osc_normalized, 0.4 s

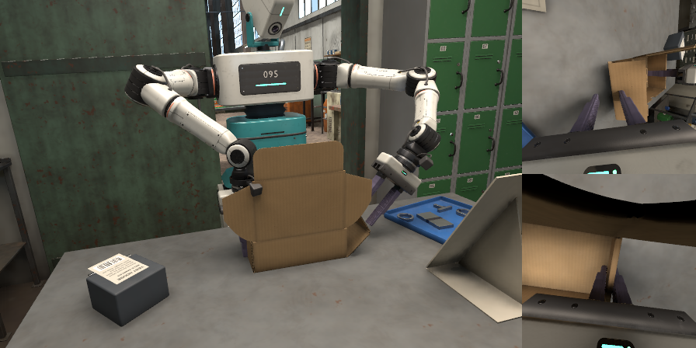R 470 -164 19, 0 0 -100, -1 -100 0, 13. L 477 157 71, -2 -65 -76, -1 -76 65, 48. Base. Camera 1277 -293 460, -94 20 -28, 23 97 -6

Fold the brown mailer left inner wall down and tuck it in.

[0.000, 0.000, 0.000, 0.000, 0.000, 0.000, 0.80, -0.006, -0.248, 0.008, 0.004, 0.003, 0.001, 0.25, 0.000, 0.000, 0.000]
